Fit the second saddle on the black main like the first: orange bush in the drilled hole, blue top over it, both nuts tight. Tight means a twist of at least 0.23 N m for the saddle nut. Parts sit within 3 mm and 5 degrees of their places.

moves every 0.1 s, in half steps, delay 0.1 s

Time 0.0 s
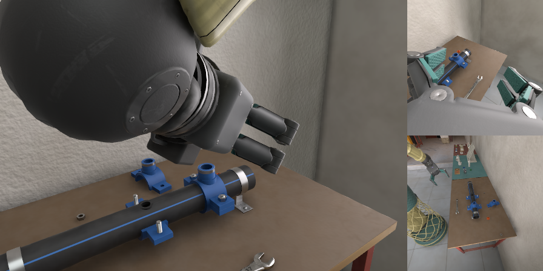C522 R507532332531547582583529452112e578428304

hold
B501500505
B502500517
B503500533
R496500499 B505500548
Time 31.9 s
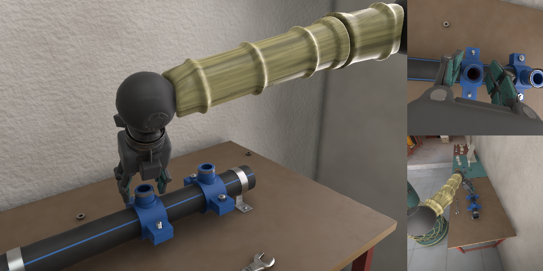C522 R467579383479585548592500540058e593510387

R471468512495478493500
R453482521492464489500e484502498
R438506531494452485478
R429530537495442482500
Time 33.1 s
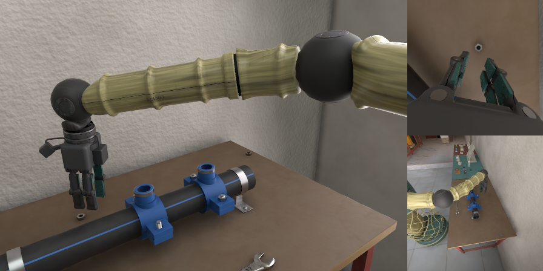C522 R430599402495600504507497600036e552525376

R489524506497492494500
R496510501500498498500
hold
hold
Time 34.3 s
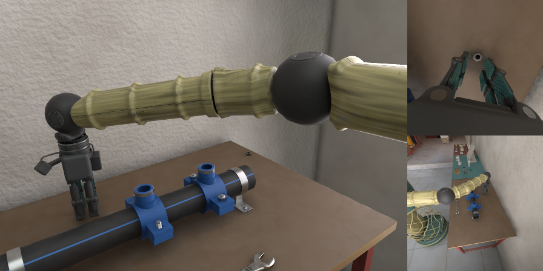C522 R427606404500600500466500594033e541532369

R500512500
hold
R500500500500500500476
hold
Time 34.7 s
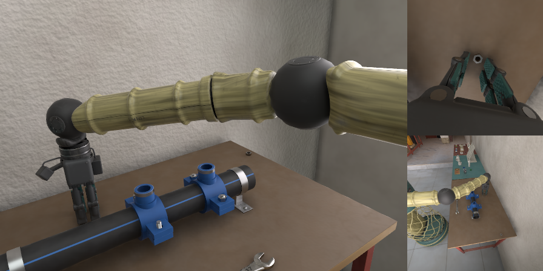C522 R427608405500600500464500593033e540534369

hold
hold
hold
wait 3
R502488498502500502500
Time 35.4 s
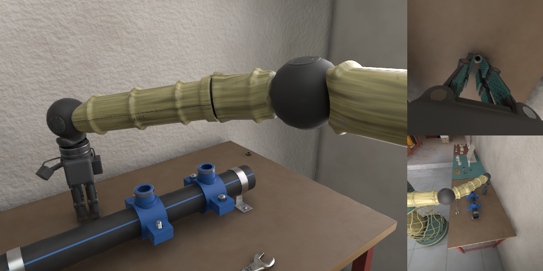C522 R427608405500600500464500593016e540534369

R504474497
R508450497505498505500
R511430492510496513500
R521412489515494520500
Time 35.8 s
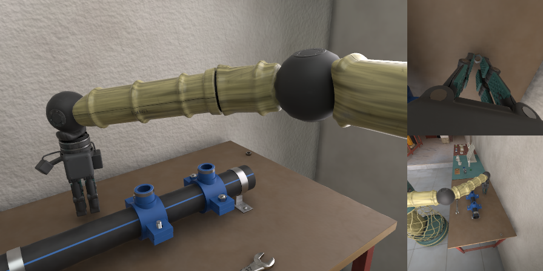C522 R428603404498600502464497593016e544530371

R530404485520492525500
R540402480524490527500e613442542
R545408475524488527500
R554416472522488523500
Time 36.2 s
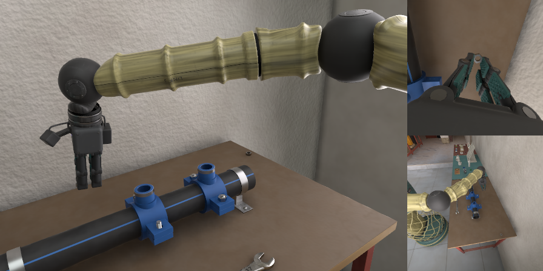C522 R434583401479596517461476589016e565516381

R564424468521488519500
R573438463516486512500
R579452458510486501500
R583468458503486490500e569474504
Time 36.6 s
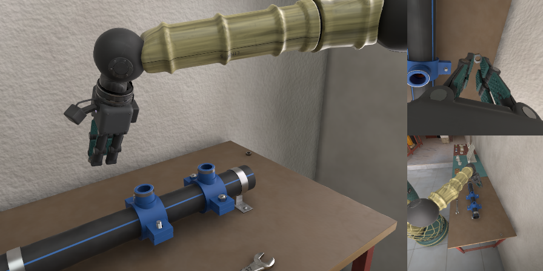C522 R448566394463588530458456579016e588506386

R583486458495486481500e555484502
R581506460486486474500e543492502
R577524462479488467500e520498501
R570544466474488463500
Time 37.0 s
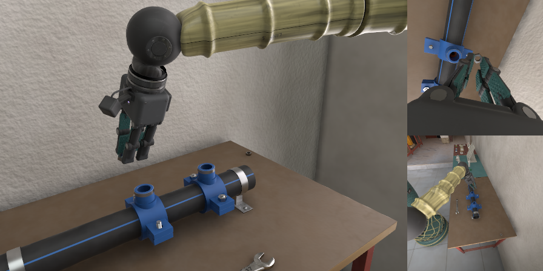C522 R466562385470592524445463575016e602501386

R562560469474488463500
R551568476477490469500
R540568482480492477500
R526556486488496486500
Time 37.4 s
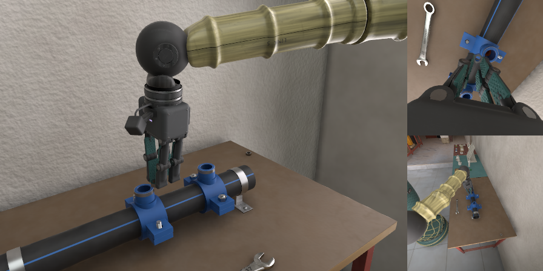C522 R480573378493600506433490573016e603505387

R513534492495498493500
R505516495
hold
hold
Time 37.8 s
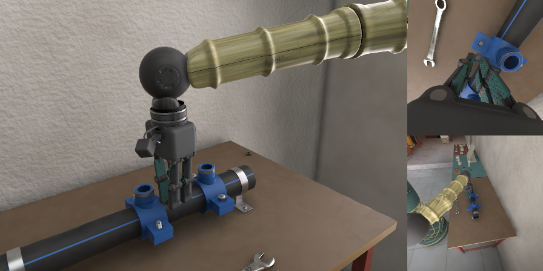C522 R484582376500600500431500572016e602508388

hold
R495502497
R491504491
R484510484
R479514481e476510500
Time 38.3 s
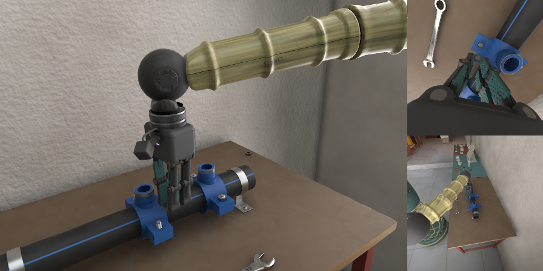C522 R483583375500600500431500572016e601509388

R482516485e482514501
R488514490
R495512493
R499512496
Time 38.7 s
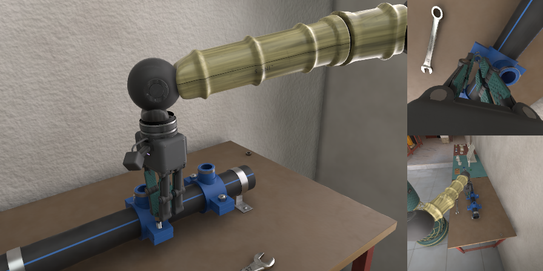C522 R479586372500600500431500572016e597511388

R500512500
R500510500
R500508500
R500504500
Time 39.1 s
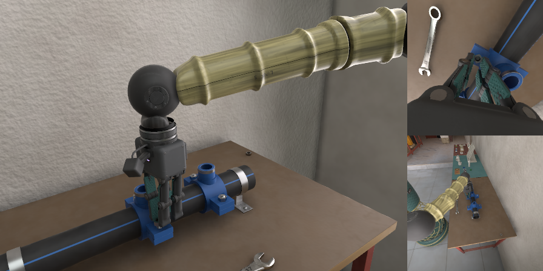C522 R479589372499600500431499572016e597512388

hold
hold
R503502493500542498500
R506500487500584498500
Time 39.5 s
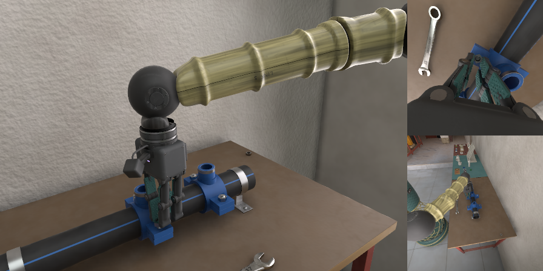C522 R479589372499600500431499572016e597512388

R506500485500598498500e502494500
R504500483500598498500
R500500484500598500500
R498500484500598498500
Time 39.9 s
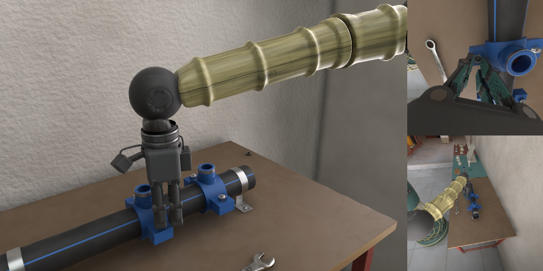C522 R480589369500600501492499600016e597510387

R494500485498598498500e490492497
R492500485498598500500e488498498
R490500487500598500500e490490497
R488500490500600500500e483490496
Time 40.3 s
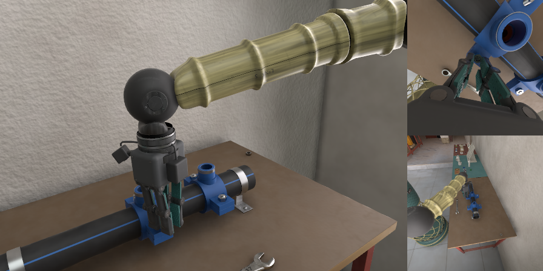C522 R479589366500600501562499578016e595507387

R487500492498600500500
R485500494500600500500
R486500498500602500500
R484500500500604500500e485492496
